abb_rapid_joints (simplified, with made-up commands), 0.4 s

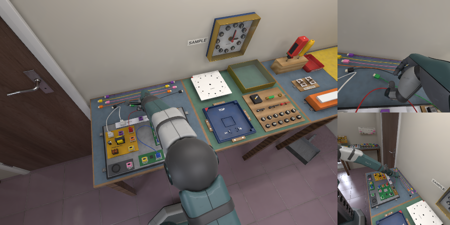R joints -99 58 72 5 39, -89 738 52, -41 16 -90, 36 93 0, 11, tips 17 29 106, 17 65 108, 7 44 74. Torso joints 640. Base. Head 77 58. Camera -45 240 742, 11 51 -85, 98 -22 0
MoveAbsJ [-98.9,58.4,72.2,5.3,38.8], v10, fine, tool0;
g_MoveTo 10.6;
Set_thumb [17.2,29.0,106.1];
Set_index [17.4,65.4,107.6];
Set_middle [6.6,43.8,74.1];
Set_torso [639.7];
Set_base [0.0,0.0,0.0];
Set_head [77.3,58.4];

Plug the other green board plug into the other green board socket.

MoveAbsJ [-101.2,72.7,52.2,10.6,38.7], v200, fine, tool0;
g_MoveTo 10.7;
Set_thumb [17.1,29.2,106.0];
Set_index [17.4,65.8,107.4];
Set_middle [6.6,43.9,74.1];
Set_head [77.2,58.4];
